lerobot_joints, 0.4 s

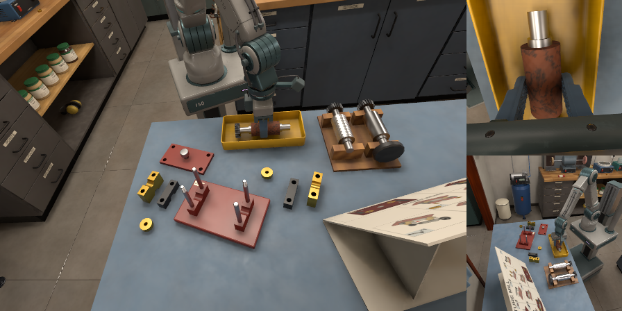R joints 6 20 18 121 -10 40 -51, 469 69 29, 0 0 -100, 94 -34 1, 39. Torso joints 459. Camera 947 -120 548, -62 11 -77, 32 94 -12
{"j1.pos": 5.7, "j2.pos": 19.8, "j3.pos": 17.8, "j4.pos": 121.1, "j5.pos": -9.6, "j6.pos": 40.2, "j7.pos": -51.3, "grip.pos": 35, "t1.pos": 459.4}

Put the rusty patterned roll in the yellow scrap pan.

{"j1.pos": 5.7, "j2.pos": 19.8, "j3.pos": 17.8, "j4.pos": 121.2, "j5.pos": -9.6, "j6.pos": 40.1, "j7.pos": -51.3, "grip.pos": 54, "t1.pos": 459.7}
